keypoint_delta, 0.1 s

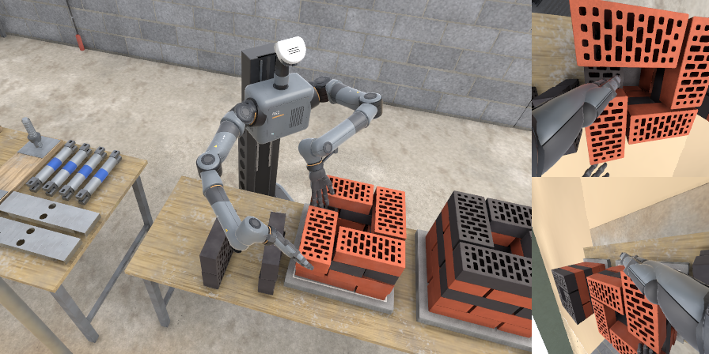R 201 1058 726, 92 -7 38, 24 87 -42, 28, tips 58 103 74, 33 143 96, 6 153 101, -22 147 93. L 305 1077 923, 45 29 -84, 5 -95 -30, 28, tips 58 -103 74, 33 -143 96, 6 -153 101, -22 -148 93. Base. Camera 1455, 3 72 69, 100 -5 0

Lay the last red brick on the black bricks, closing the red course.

R507511507497482499502492503t500500500i500500500m500500499r504471523 L500508493509479503507490496t500500500i500501501m500500500r504532526 B500500500
